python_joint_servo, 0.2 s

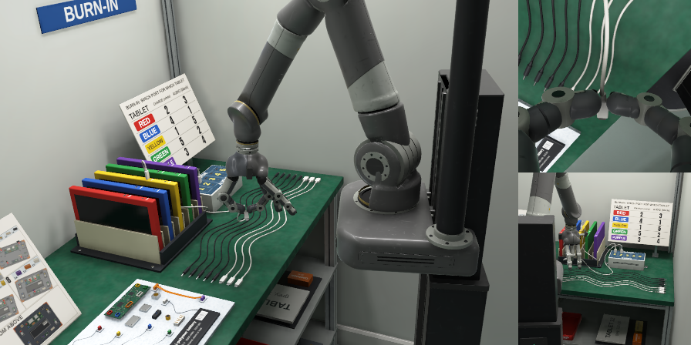R joints 26 14 4 134 0 35 123, 425 -127 147, 7 7 -100, -95 -31 -9, 4, tips 0 -15 159, 30 95 177, 0 12 161, -30 123 159. Torso joints 784. Base. Camera 108 1139 854, 19 -89 -41, -98 -18 -6
arm.servo_j([0.462, 0.250, 0.066, 2.335, -0.008, 0.609, 2.144])
arm.gripper.move(0.004)
arm.move_thumb(0.000, -0.015, 0.159)
arm.move_index(0.030, 0.095, 0.177)
arm.move_middle(0.000, 0.012, 0.161)
arm.move_ring(-0.030, 0.123, 0.159)
torso.move(0.784)
base.move(0.000, 0.000, 0.000)

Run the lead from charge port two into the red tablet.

arm.servo_j([0.445, 0.164, 0.100, 2.364, -0.023, 0.486, 2.049])
arm.gripper.move(0.000)
arm.move_thumb(0.000, -0.003, 0.150)
arm.move_index(0.030, 0.095, 0.176)
arm.move_middle(0.000, -0.008, 0.148)
